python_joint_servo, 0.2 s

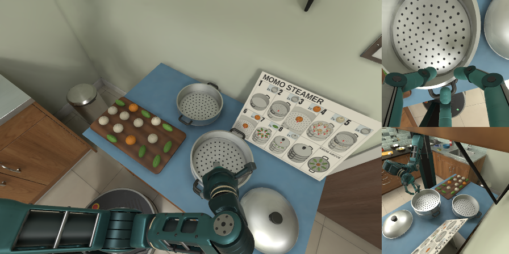R joints 28 38 87 61 -109 114, 567 -111 175, 18 22 -96, -38 -88 -27, 32, tips 0 -25 153, 21 12 152, -21 12 152. Torso joints 671. Base. Camera 437 -174 739, 23 44 -87, 90 -44 1
arm.servo_j([0.489, 0.661, 1.515, 1.065, -1.900, 1.989])
arm.gripper.move(0.032)
arm.move_thumb(0.000, -0.025, 0.153)
arm.move_index(0.021, 0.012, 0.152)
arm.move_middle(-0.021, 0.012, 0.152)
torso.move(0.671)
base.move(0.000, 0.000, 0.000)

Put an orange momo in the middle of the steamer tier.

arm.servo_j([0.388, 0.492, 1.856, 1.006, -1.903, 2.090])
arm.move_index(0.021, 0.012, 0.153)
arm.move_middle(-0.020, 0.011, 0.153)
